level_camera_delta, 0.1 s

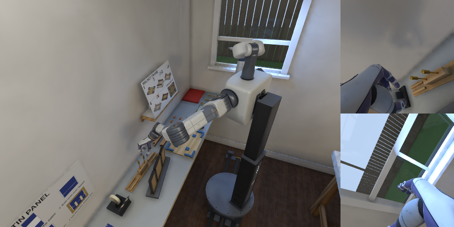R 523 609 1692, -53 -5 85, 80 31 52, 96, tips 15 -12 123, 21 106 124, 4 106 125, -13 107 122, -28 104 102. L -244 1022 888, -11 88 -47, 97 0 -23, 15, tips 15 -25 124, 15 -68 125, 6 -43 75, -10 -40 66, -22 -39 59. Base. Camera 1245, -4 61 79, 100 6 0

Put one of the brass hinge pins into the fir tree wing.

R500499497500500500500 L500500498500500500501t500500500i500500500m500500500r500500501l500500500 B510472500
